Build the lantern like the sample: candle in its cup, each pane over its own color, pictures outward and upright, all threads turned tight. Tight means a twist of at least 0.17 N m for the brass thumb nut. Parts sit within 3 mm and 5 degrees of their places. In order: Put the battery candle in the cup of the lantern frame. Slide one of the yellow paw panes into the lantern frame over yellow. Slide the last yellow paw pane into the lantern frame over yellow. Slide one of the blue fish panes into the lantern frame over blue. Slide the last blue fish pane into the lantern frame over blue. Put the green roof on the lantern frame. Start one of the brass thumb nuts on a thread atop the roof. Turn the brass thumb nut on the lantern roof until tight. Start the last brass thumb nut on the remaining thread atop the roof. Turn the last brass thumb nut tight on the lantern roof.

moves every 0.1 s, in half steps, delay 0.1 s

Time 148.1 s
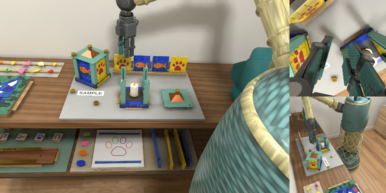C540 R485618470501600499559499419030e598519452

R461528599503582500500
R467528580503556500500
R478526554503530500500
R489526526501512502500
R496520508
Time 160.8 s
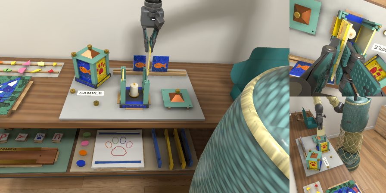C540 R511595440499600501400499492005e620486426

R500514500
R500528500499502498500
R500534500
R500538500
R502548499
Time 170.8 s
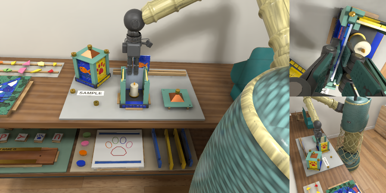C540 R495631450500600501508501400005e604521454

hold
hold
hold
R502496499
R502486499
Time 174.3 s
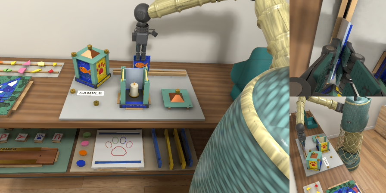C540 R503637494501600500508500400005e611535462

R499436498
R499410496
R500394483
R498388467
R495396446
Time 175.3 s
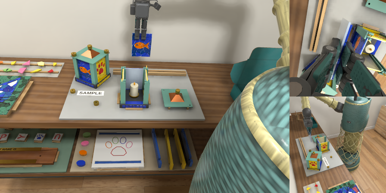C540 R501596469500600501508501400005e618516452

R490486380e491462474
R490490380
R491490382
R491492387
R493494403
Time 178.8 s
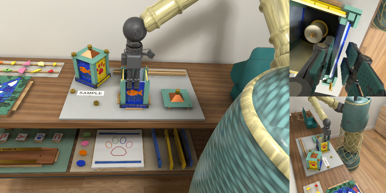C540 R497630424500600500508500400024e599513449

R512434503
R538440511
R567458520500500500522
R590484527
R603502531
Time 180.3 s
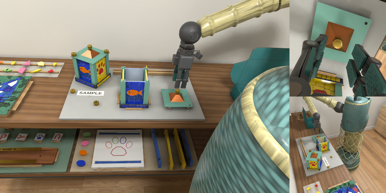C540 R551637440500600500507500400046e661532450

R500512497
hold
hold
R498516501502498499500
R500534500
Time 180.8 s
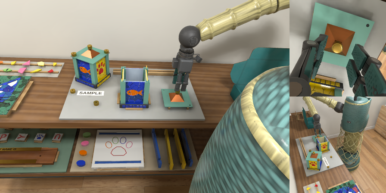C540 R551640440500600500508500400046e660533451

R500538500
R500532500500500500460
R500518500500500500460
R499506498501500502460
R499498498501500502470
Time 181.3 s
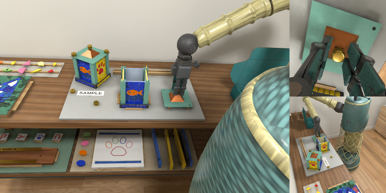C540 R551648440501600501508501400019e656534453

hold
hold
R499496498
R499486498
R499468498
R499440498
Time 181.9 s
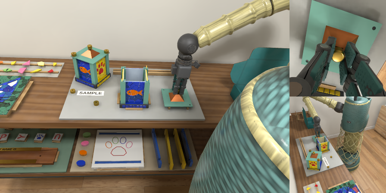C540 R551647440500600501508501400018e657534453

R499414498
R493396498500494500500
R482390499500482500500
R455400496500454497500
R429416496500428497500
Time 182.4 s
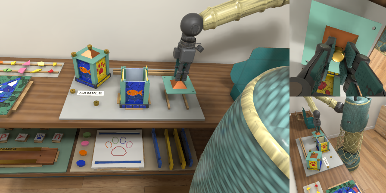C540 R549625440500600501514501401018e663528447

R408438494500414500500
R400452493500408500500
R397464492500406500500
R392472493500406503500
R392476493500408503500
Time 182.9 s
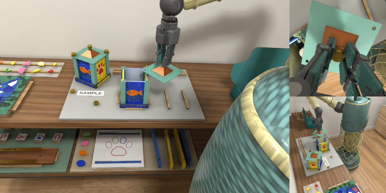C540 R526609438501600501580499439018e641518450

R396480495501412502500
R408490494501432502500
R425500494500454500500
R455510496500476500500
R482516499
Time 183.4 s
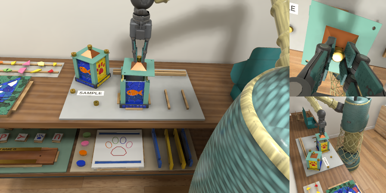C540 R500606437501600501600499504018e616518453

R498510501500500503500
R501502502
hold
hold
R502510499
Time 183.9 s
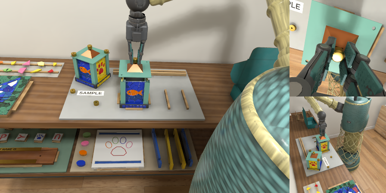C540 R498608437500600501600500508018e613519454

R504520499501500502500
R503526500
R500522500
R499518498
R499514498
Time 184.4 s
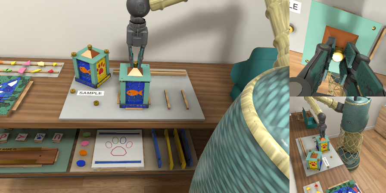C540 R498613437499600501600501508018e613521455

R499508498
hold
hold
R500502500500500500521
hold
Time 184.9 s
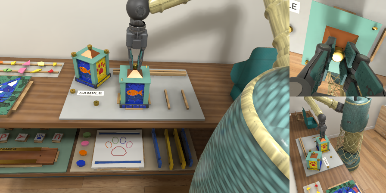C540 R498615437499600501600501508019e612522455

hold
hold
R500492497
R500480497
R496464498
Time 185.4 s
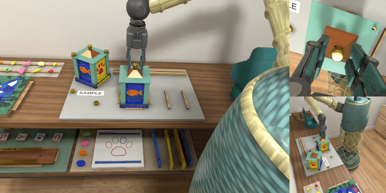C540 R498615437499600501600500508040e612522455

R486450495
R468458487500498500500
R442488479
R421520474500498500500
R408544471500496500497
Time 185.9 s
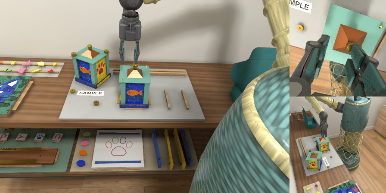C540 R489607434499600501600501509040e607518453

R410558470500496500500
R413566470500496500500
R417572472500496500500
R424580475500494500500
R433590478
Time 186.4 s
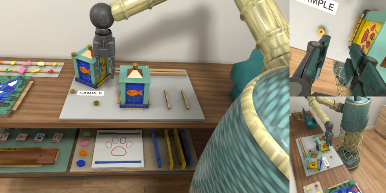C540 R464626426501600500599499513037e574526451

R447598482501496502500
R463594488501496502500
R481584494
R493566498
R499544498
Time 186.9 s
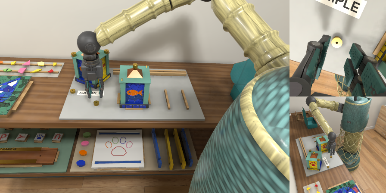C540 R455648423501600501599499516037e561536450

R500522500
R500508500
hold
hold
R500516500
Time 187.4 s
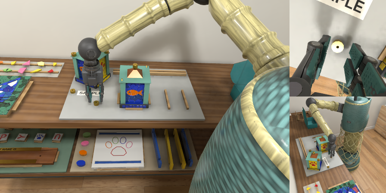C540 R455652423500600501599500516037e559540451

R498532501500498500500e490512500
R498538501
R500530500500500500463
R502516499
hold
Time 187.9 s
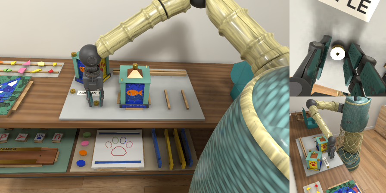C540 R455660423500600501599500516020e556543451

hold
R499498498
R499484498
R500464500500496500500
R504434499500476500500
R512410499500452500500
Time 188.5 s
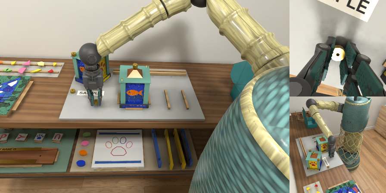C540 R455656423500600501598500517020e558542451

R522398499500428500500
R534400499499410498500
R549408498499400498500
R560418497499400498500e574482519
R570428497499402498500
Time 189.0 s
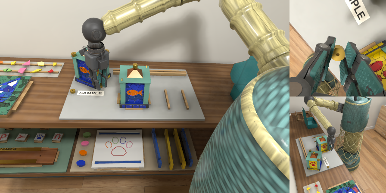C540 R462631423500600501565500576020e572535454

R574436495499406498500
R568450497502428499500
R556464498502454499500
R536486498499476498500
R518504497
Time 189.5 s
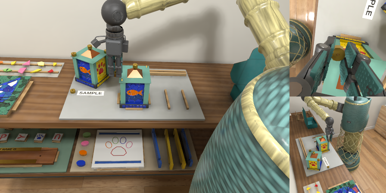C540 R481615422500600501496499600020e594533459

R504508499
hold
hold
hold
R510510500
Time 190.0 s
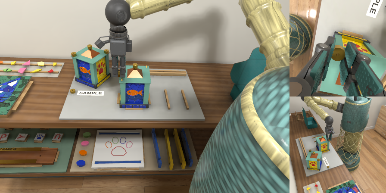C540 R482616422500600500495500600020e594533459

R520518500
R517522500
R507518500
R500512500
hold
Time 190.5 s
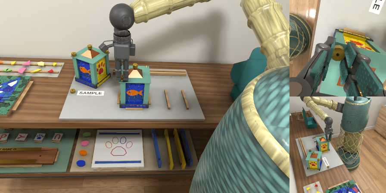C540 R485620422500600500495500600020e596535460

hold
hold
R499504498
R499508498502506499500
R500506500502544499500
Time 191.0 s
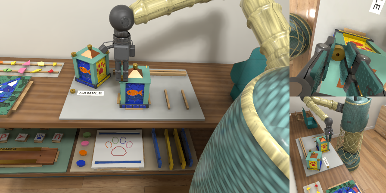C540 R485621422500600500495500600020e596535461

R500504500500584500500
R500504500500604500500
R500504500502608499500
R500504500502610499500
R500504500500610500500
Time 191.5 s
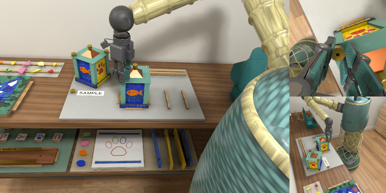C540 R485621422500600501569499573020e595528457

R500504500500608500500
R500504500500608500500
R500504500500610500500
R500504500500610500500
R500504500500608500500e486454468
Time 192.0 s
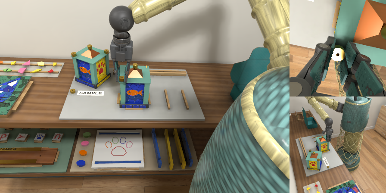C540 R485621422500600501600500491020e593520453

R502504499500608500500
R502504499502608499500
R502504499500608497500
R502504499500608500500
R502504499500610500500e477448452
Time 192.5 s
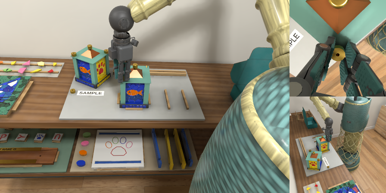C540 R485621422500600501537500407020e589506442

R502504499500610500500
R502504499500608497500
R502504499500608497500e467448440
R502504499500608500500
R502504499502608499500
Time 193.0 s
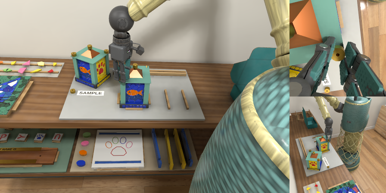C540 R485621422500600500450500413020e584495431

R502504499502610499500e458450424
R502504499502610499500
R502504499502608499500e452458416
R500504500500608500500
R500504500499608498500e448468414
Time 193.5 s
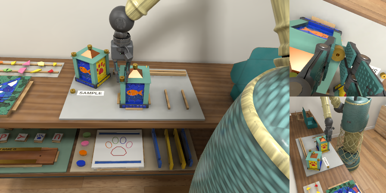C540 R485621422500600501400500496020e574483412

R500504500500608497500
R500504500502602499500
R500502500502566499500e471490454
hold
hold
